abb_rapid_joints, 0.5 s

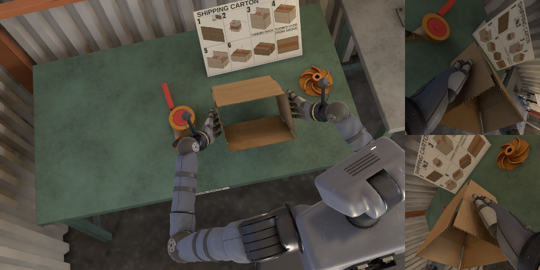R joints 9 7 -22 107 30 -63 104, 528 20 249, 22 96 -19, 60 -29 -75, 29, tips 56 104 74, 28 142 98, 4 154 101, -18 145 97, -40 123 85. L joints 13 44 -20 98 80 -53 82, 538 186 250, 11 -98 -18, -62 -21 75, 31, tips 56 -104 75, 27 -144 95, 5 -155 100, -18 -145 98, -40 -123 85. Torso joints 856. Base. Camera -91 284 1674, 39 1 -92, -26 -96 -12
T_ROB_R: MoveAbsJ [9.4,6.8,-22.1,106.6,30.4,-63.3,103.8], vmax, fine, tool0;
T_ROB_R: g_MoveTo 28.9;
T_ROB_R: Set_thumb [56.0,104.0,74.0];
T_ROB_R: Set_index [27.6,141.9,98.2];
T_ROB_R: Set_middle [3.5,153.8,101.2];
T_ROB_R: Set_ring [-17.7,145.2,97.0];
T_ROB_R: Set_little [-40.4,123.3,84.6];
T_ROB_L: MoveAbsJ [13.2,43.8,-20.2,98.2,80.4,-52.5,82.4], vmax, fine, tool0;
T_ROB_L: g_MoveTo 31.0;
T_ROB_L: Set_thumb [55.6,-103.5,74.6];
T_ROB_L: Set_index [27.1,-144.0,94.6];
T_ROB_L: Set_middle [4.6,-155.1,99.8];
T_ROB_L: Set_ring [-17.6,-145.2,97.6];
T_ROB_L: Set_little [-39.8,-122.6,85.5];
Set_torso [855.8];
Set_base [0.0,0.0,0.0];

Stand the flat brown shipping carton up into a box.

T_ROB_R: MoveAbsJ [21.8,11.5,-26.1,100.2,42.2,-75.3,121.3], vmax, fine, tool0;
T_ROB_R: g_MoveTo 14.0;
T_ROB_R: Set_thumb [56.0,104.4,74.3];
T_ROB_R: Set_index [26.6,141.8,98.4];
T_ROB_R: Set_middle [4.2,145.9,109.4];
T_ROB_R: Set_ring [-17.8,144.0,98.8];
T_ROB_R: Set_little [-40.4,123.2,84.3];
T_ROB_L: MoveAbsJ [31.5,39.2,-28.6,83.8,84.5,-72.9,90.3], vmax, fine, tool0;
T_ROB_L: g_MoveTo 16.0;
T_ROB_L: Set_index [26.6,-143.0,97.1];
T_ROB_L: Set_middle [5.6,-146.5,109.2];
T_ROB_L: Set_ring [-17.7,-142.2,100.3];
T_ROB_L: Set_little [-39.8,-122.6,85.4];
